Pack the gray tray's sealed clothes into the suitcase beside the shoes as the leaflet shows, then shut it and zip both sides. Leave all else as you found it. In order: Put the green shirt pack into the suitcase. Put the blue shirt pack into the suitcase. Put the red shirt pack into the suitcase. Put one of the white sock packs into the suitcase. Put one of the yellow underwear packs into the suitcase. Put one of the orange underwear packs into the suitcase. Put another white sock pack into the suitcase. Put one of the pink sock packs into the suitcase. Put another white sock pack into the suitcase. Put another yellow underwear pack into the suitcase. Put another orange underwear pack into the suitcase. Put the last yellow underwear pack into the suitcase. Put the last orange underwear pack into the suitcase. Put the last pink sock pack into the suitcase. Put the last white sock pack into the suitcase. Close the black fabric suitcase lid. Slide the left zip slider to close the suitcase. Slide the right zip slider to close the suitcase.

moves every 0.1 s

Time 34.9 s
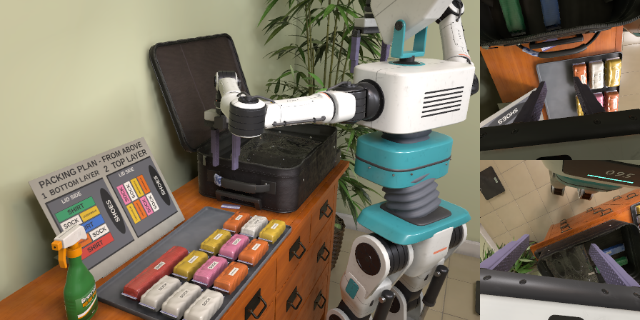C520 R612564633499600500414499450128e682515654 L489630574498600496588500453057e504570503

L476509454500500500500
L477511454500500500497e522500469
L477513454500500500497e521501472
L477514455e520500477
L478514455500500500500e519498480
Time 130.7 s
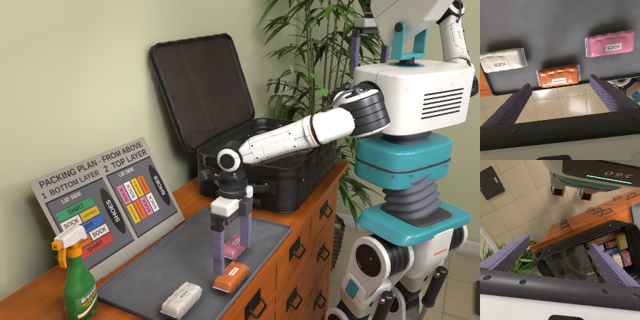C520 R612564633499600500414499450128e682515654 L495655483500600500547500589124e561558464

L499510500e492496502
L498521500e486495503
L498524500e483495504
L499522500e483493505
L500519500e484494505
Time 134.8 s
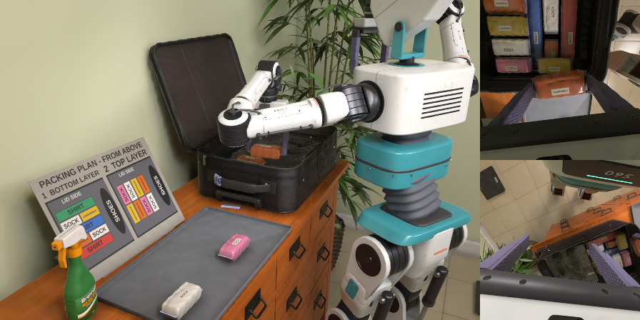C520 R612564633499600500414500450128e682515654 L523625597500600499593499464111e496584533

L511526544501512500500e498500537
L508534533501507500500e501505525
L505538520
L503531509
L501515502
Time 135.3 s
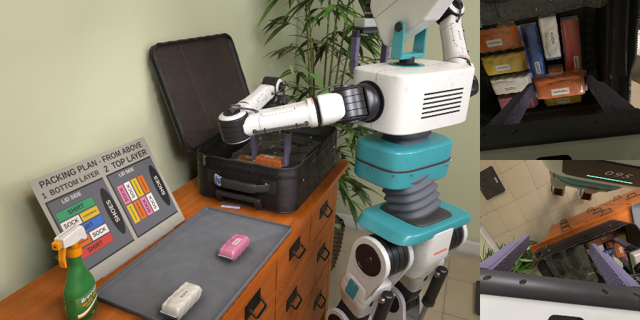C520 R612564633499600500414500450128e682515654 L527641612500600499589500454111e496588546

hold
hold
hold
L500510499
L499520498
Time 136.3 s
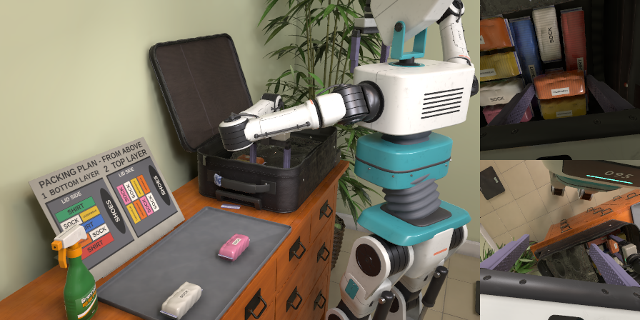C520 R612564633499600500414499450128e682515654 L526654612500600500588500453111e497592543

L500502500500500500500
hold
L500497499
L500481500500498500500
L499464499500496500500
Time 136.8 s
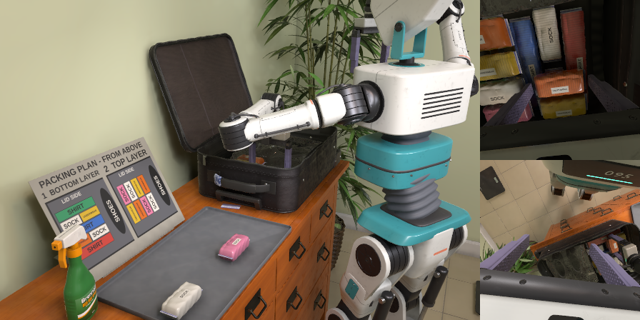C520 R612564633499600500414499450128e682515654 L526654611500600500589500454118e497591543

L498456494500490500500
L495456487500484500503
L491463477499482500500
L487472467499482500500
L484481460500481500500
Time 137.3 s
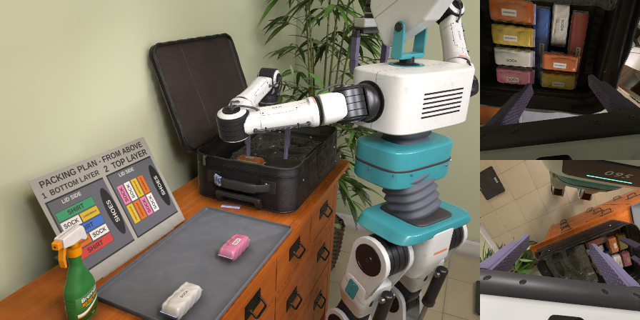C520 R612564634499600500414499450128e682515654 L522631602500600500598500480118e495582534

L483489457500481499500
L483495456499482499500
L482499456499482500500
L482500456499481500500
L483501455499481500500
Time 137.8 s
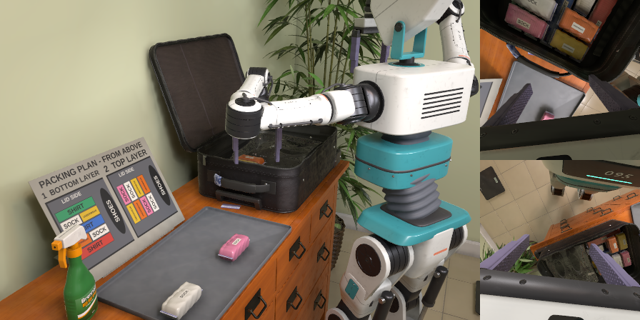C520 R612564633499600500414499450128e682515654 L513627578500600500599500517121e503570504

L483505455500482500500e534475452
L484509455500482500503e537478457
L486513456500481500500e538478464
L488517457499481500500
L489520458499482500500
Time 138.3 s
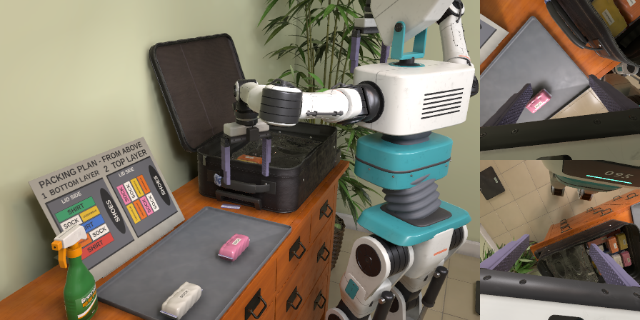C520 R612564633499600500414499450128e682515654 L504633554500600500586500550121e523557481

L489523459500482500500
L491525459500482500500
L491525460500482501504
L491525461499481501500e520495490
L492525461499481500500e516498492
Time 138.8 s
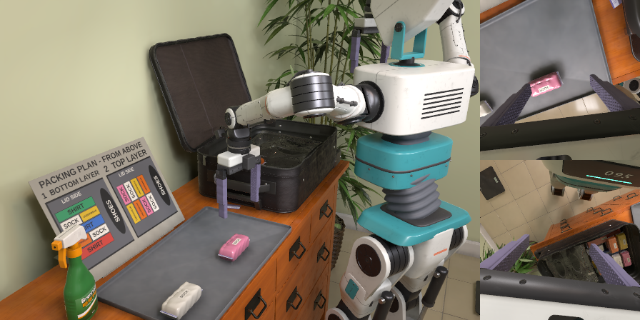C520 R612564633499600500414499450128e682515654 L499647531500600500563500577125e537551474

L493523465500484500500e513499494
L493519470500487501500
L496510482499492501500
L499503494499497500500
hold
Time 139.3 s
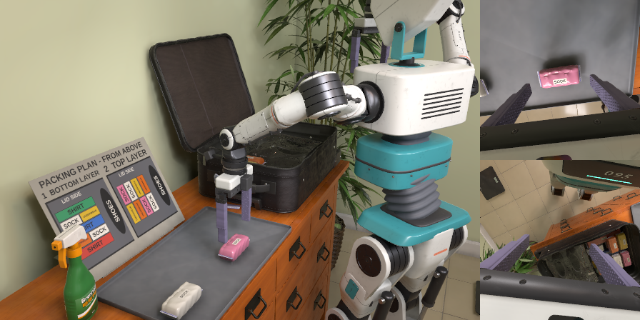C520 R612564633499600500414499450128e682515654 L496655519500600500546500589125e541550472

hold
L500510501
L500521501
L500524500
L500522500
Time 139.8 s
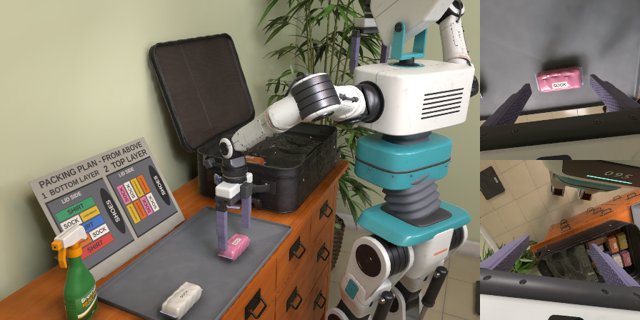C520 R612564633499600500414499450128e682515654 L496662519500600500547500588125e537552473

L500519500
L500516500e493508502
L500510500
hold
hold
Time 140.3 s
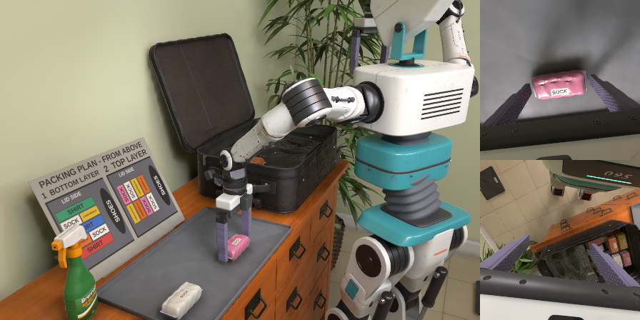C520 R612564633499600500414499450128e682515654 L496669519500600500547500588125e534555474

L500500500500500500460
L500500500500500500460
L500500500500500500460
hold
L500500500500500500490
L500500500500500500490
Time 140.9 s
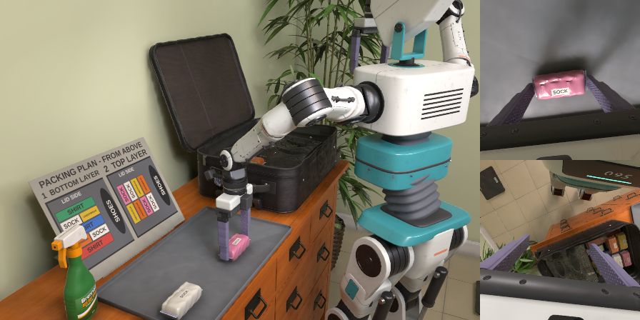C520 R612564633499600500414499450128e682515654 L496669519500600500547500588111e534555474

L500496500500500500490
L500480500
L501463502500501500500
L503458512500504500500
L505460524500508500500e506496498
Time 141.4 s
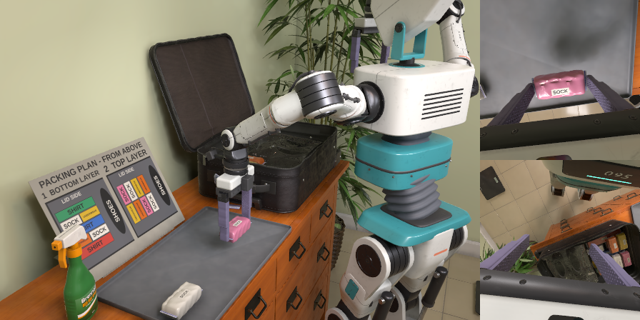C520 R612564633499600500414500450128e682515654 L497654522499600500550501586111e540550473

L507466532500514499500
L508471535500518499500
L508473537500519499500
L508473538501519500500
L508474538501518500500
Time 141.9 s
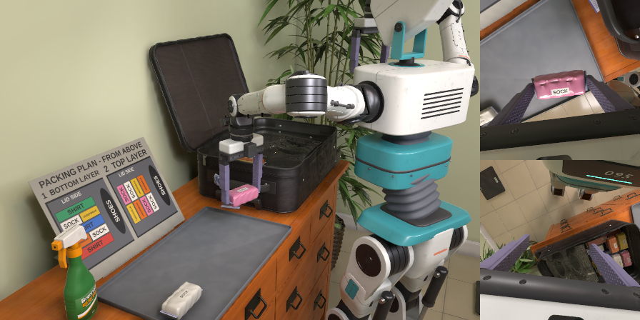C520 R612564633500600500414500450128e682515654 L501638542500600500576501565111e534551475

L509475538500518500500
L510477539500519499500e469516517
L510479539500519499500e466519522
L511482540500519500500e464520528
L513485542500519500500
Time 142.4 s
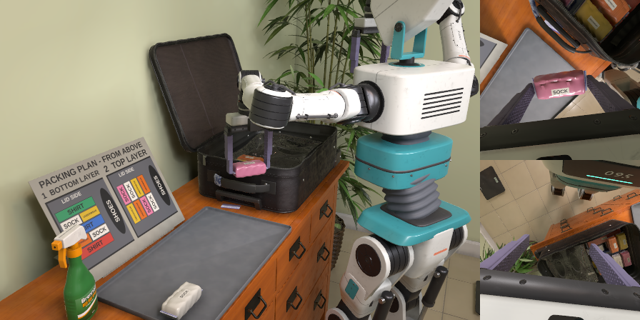C520 R612564633499600500414500450128e682515654 L507626563499600499594501534111e516560487

L515490543500518499500
L516494543501518499500
L518498543501519500500
L518499543500519500500
L518500543500518500500
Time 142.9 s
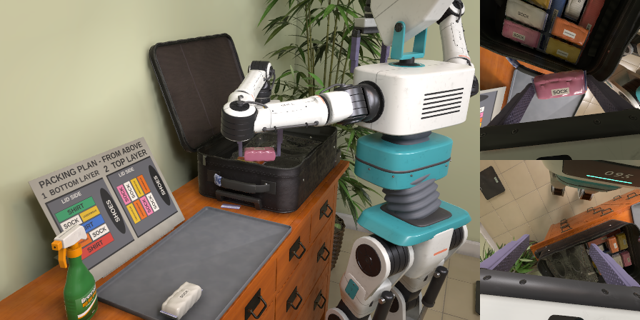C520 R612564633499600500414500450128e682515654 L517623587500600499600500498111e499575514

L518500543501519500500
L518502542501519500500e493510554
L519503543501519500500e495497548
L518506543501519500500e498492544
L517511541501517500500e501495540
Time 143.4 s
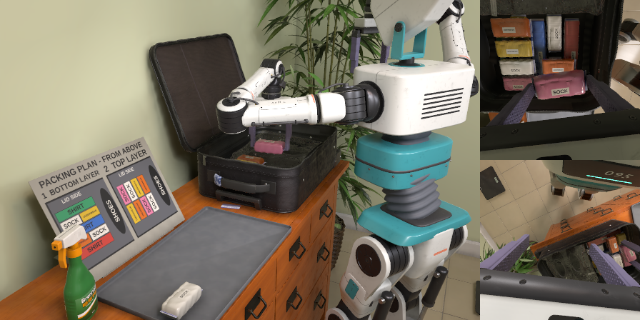C520 R612564633499600500414500450128e682515654 L527626610500600499593500463111e495579544

L517520539501513500500e504503537
L515528536501508500500e506509533
L510534525501504500500e506515521
L506535514e504516508
L503523505
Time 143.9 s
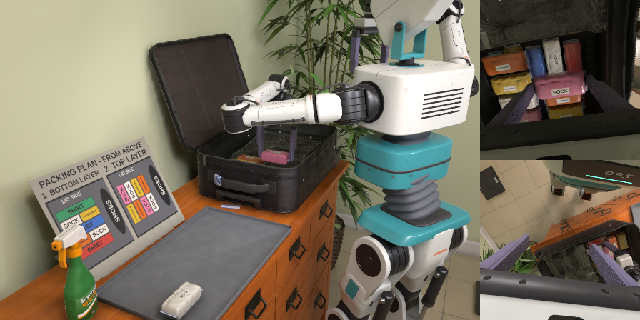C520 R612564633499600500414500450128e682515654 L533642624500600500588500453111e498584559

L500508501
hold
hold
L500509499
L500519498
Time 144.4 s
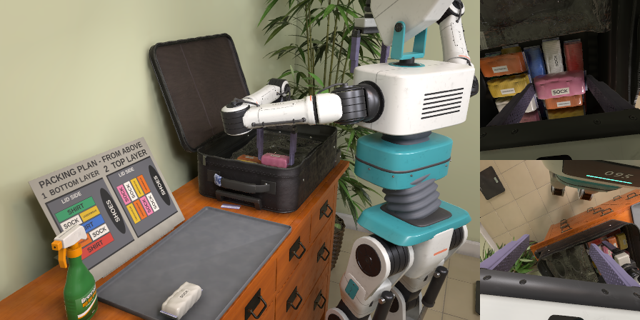C520 R612564633499600500414499450128e682515654 L533645624500600500588500453111e498586558

L500524498
L499522500
L500517500
L500512500500500500510
L500506500500500500507
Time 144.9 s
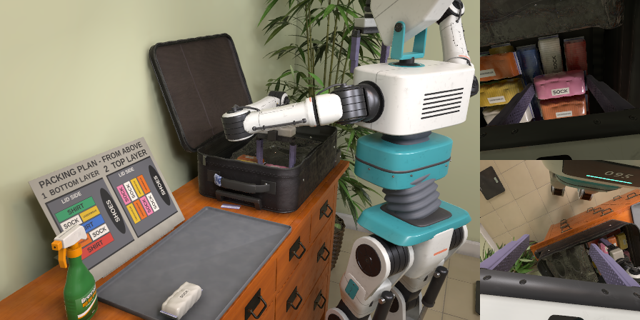C520 R612564633499600500414499450128e682515654 L533655624500600500588500453111e499590557

hold
L500500500
L500497500
L500481500500499500500
L499463499500497500500
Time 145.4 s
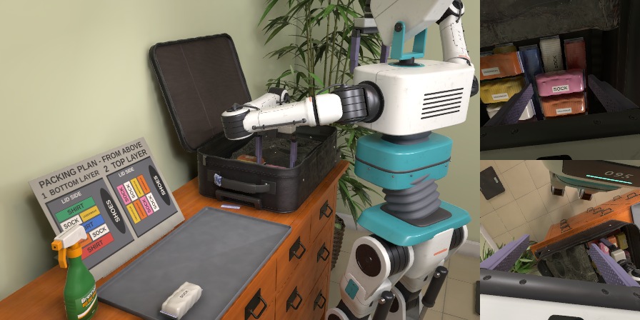C520 R612564633499600500414499450128e682515654 L533649624500600500589500454118e498589557

L496455490500493500500
L492456480500489500500
L487465468500487500500
L483476459499487500500
L480485453499487499500
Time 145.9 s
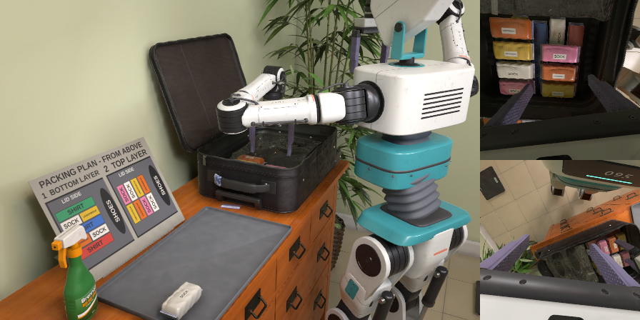C520 R612564633499600500414499450128e682515654 L526630608500600501597500474118e495580545

L479492451499487499503
L479497449499487500500
L479499450499487500500
L479500450499487500500
L479501450499488500500
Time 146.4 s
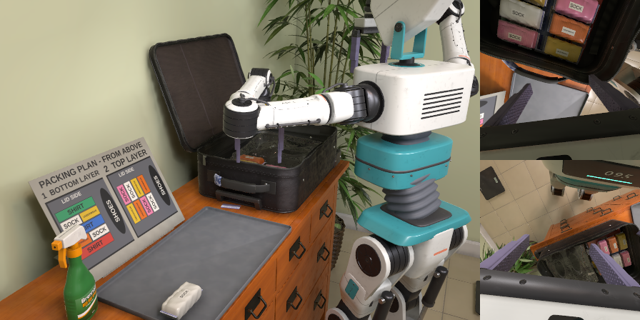C520 R612564633499600500414499450128e682515654 L514629581500600501600500499121e500573511

L479501450499488500500
L480502450499487500500e535483448
L480504451500487500500
L480507451500487500500
L480509450499487500500
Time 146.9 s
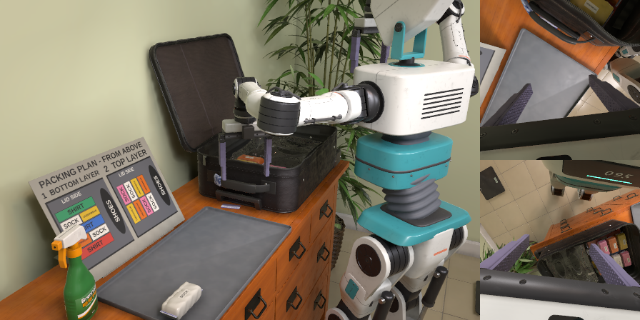C520 R612564633499600500414499450128e682515654 L503631554500600501597500523121e520563483

L480510451499487500500e537490473
L481511451499487500500e535494477
L481512451500487500503
L481513451500487500500
L481513451499487501500
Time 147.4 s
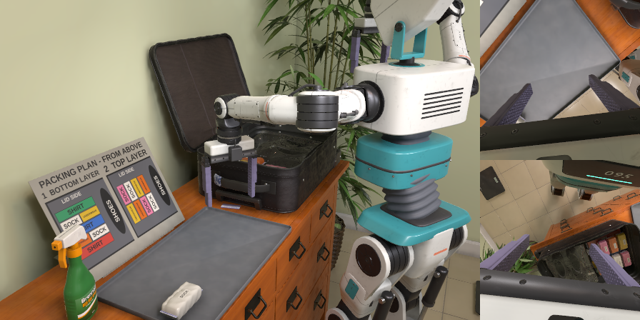C520 R612564633499600500414499450128e682515654 L492638527501600501588499547124e539558471

L481512451499488501500e519500492
L481512451499488500500e514503494
L481513452499487500500e510501496
L481513452499487501500e507503497
L481512451500487501500e504504498
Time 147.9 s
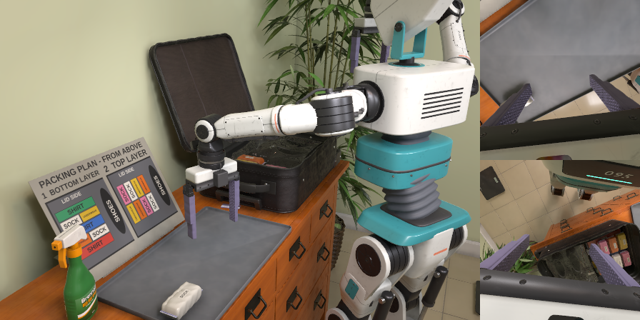C520 R612564633499600500414499450128e682515654 L481645500501600500575499567124e546559468

L480512451500487501500e500506499
L481513451499487500500e497508500
L481513452499487500500
L481513452499487501500
L481512453499488501500
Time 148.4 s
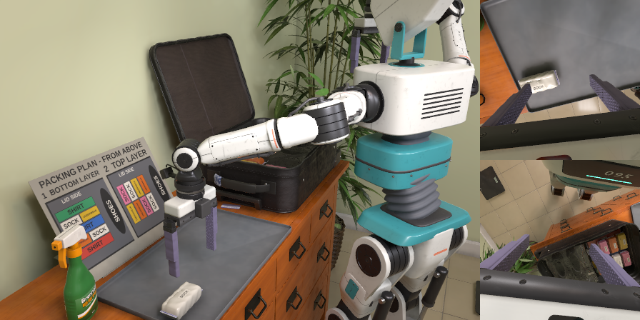C520 R612564633499600500414499450128e682515654 L471652473500600501556499583124e543563468

L483511459499489501500
L486509468499491501500
L492504482
L497501495
L499500500
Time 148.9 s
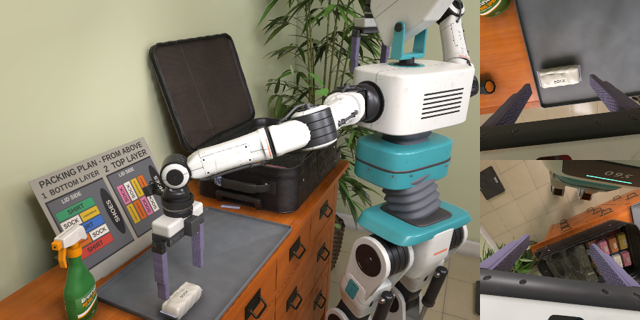C520 R612564633499600500414499450128e682515654 L466655461500600500547500588124e538567470

L500500500500500500500
hold
hold
L499510501e499509500
L499521501e496513501
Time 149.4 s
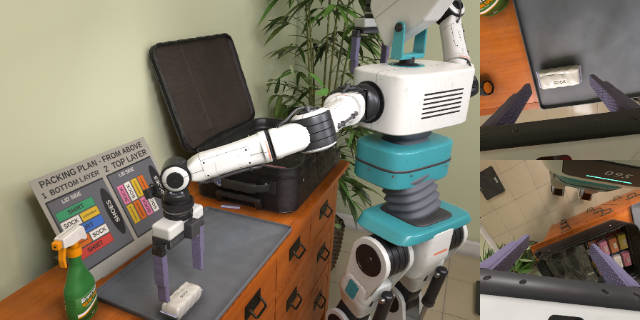C520 R612564633499600500414499450128e682515654 L466658461500600500547500588124e538569470

L499524500
L500522500
L500520500
L500517500
L500510500
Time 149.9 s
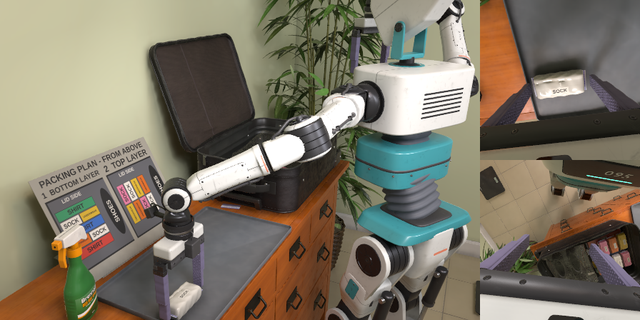C520 R612564633499600500414499450128e682515654 L466669461500600500547500588124e535574472

hold
hold
L500499500500500500460
L500500500500500500460
L500500500500500500460
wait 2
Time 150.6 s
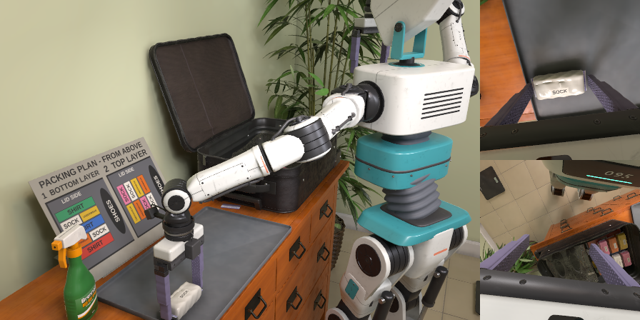C520 R612564633499600500414499450128e682515654 L466669461500600500547500588112e535574472

L500500500500500500460
L500497500500500500490
L500480500500500500490
L501464503500500500490
L507461517500503500500e516481493
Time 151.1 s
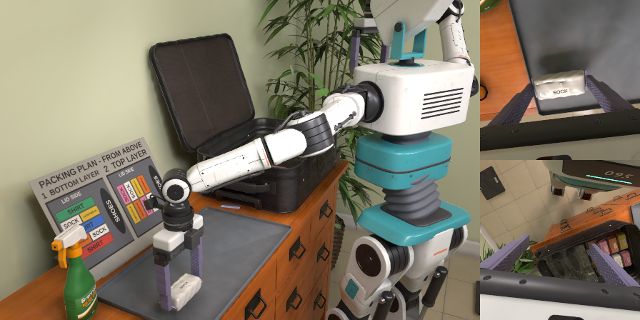C520 R612564633500600500414500450128e682515654 L466661462500600500547500588111e537569471

L513467533500507500500e520483492
L517475543500510499500
L519482548500512499500
L520485550501514499500
L520486551501514499500e508494498
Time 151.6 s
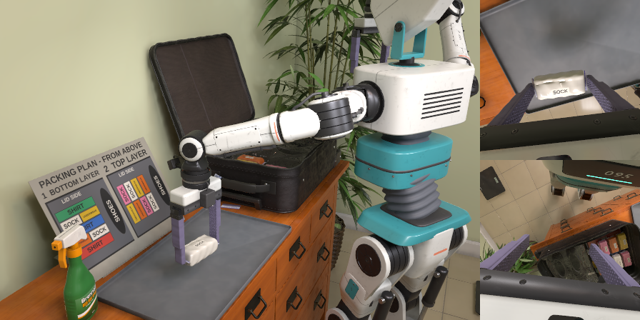C520 R612564633500600500414500450128e682515654 L475648484499600499563501577111e546560468

L520486551501514499500
L520485551501514499500
L520485550501513499500
L519486551501513500500
L519486551501514499500e488501504
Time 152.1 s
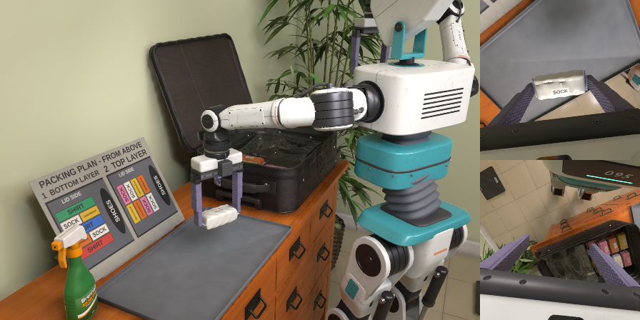C520 R612564633500600500414500450128e682515654 L486639512499600499581501559111e545556468

L520486550501514499500e484504506
L519486550501514499500e480503508
L520485550500514499500e475504510
L520485551500513500500
L519486551501513500500
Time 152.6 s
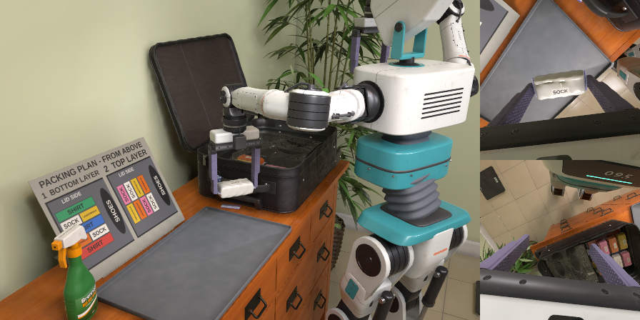C520 R612564633499600500414500450128e682515654 L496632537500600499593501538111e533558474

L520488550501514499500
L520489550501514499500
L520490551500514500500
L521492551500514500500
L521496551501513499500
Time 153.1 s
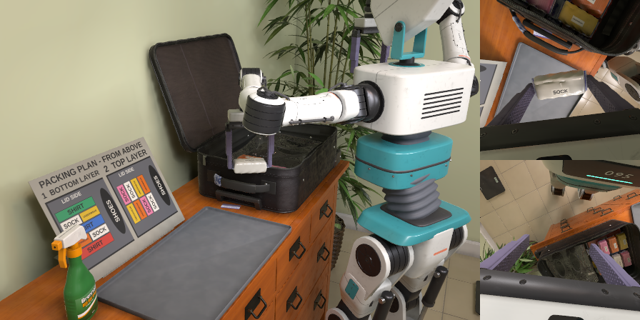C520 R612564633499600500414500450128e682515654 L509625567499600499600501510111e510565493

L522498551501513499500
L522499551500514500500
L522500551500514500500e476520566
L523500551501513500500e484516564
L522500551501513500500e491512565
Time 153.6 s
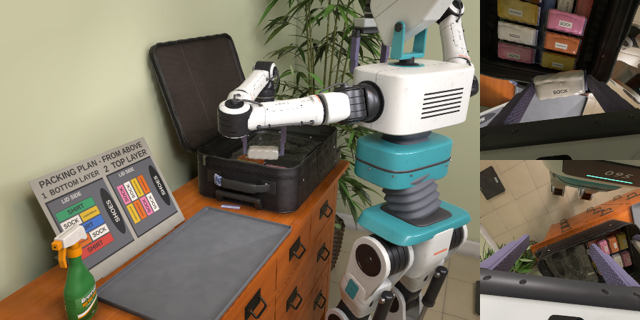C520 R612564633500600500414500450128e682515654 L521625595500600499599500484111e496577528

L523500551501514500500e496505561
L523501551501514500500e501494558
L522505551501514500500e505492553
L521509550501513500500e509497550
L520518547501510500500
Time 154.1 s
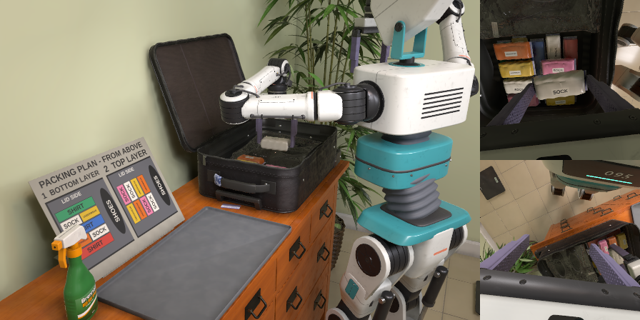C520 R612564633499600500414500450128e682515654 L532626620500600499592500461111e497576560

L518527542501507500500
L513534529
L507535516
L502523506
hold
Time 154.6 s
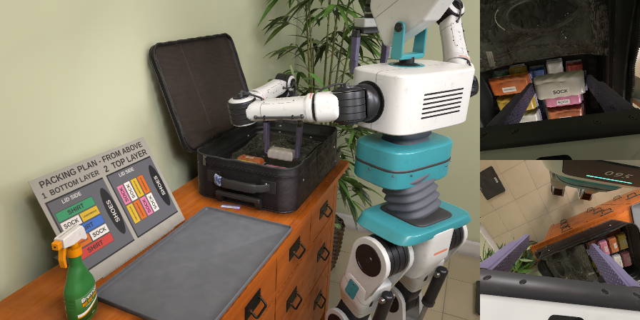C520 R612564633500600500414500450128e682515654 L540642637500600499589500454111e503583572

hold
hold
L500510499
L499519498
L499523498
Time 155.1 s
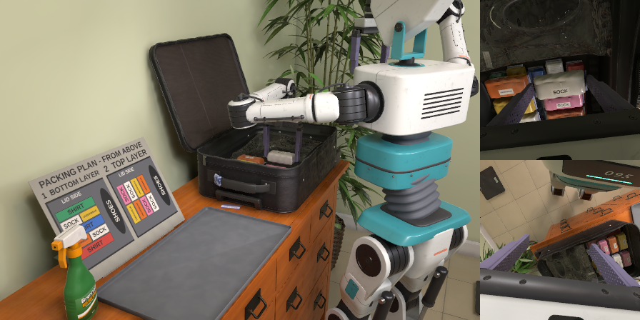C520 R612564633499600500414499450128e682515654 L539647636500600499589500454111e502585571

L500522500
L500518500
L500512500501500500510
L500506500501500500507
hold
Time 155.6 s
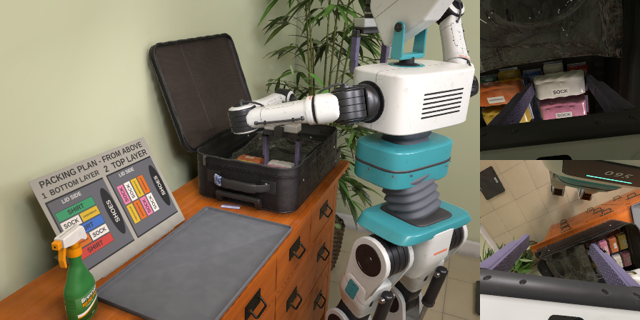C520 R612564633499600500414499450128e682515654 L539655636500600500589500454111e503589570

hold
L500497500
L500481500
L500463501502499499500
L501451502507496497500
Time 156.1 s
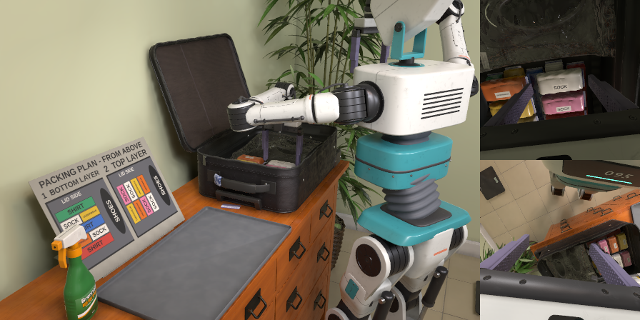C520 R612564633499600500414499450128e682515654 L539649636500600501589500454118e502585570

L500447502511494496496
L494447500513493495500
L487450497513492495500
L477457493513492495500
L467463488513493495496
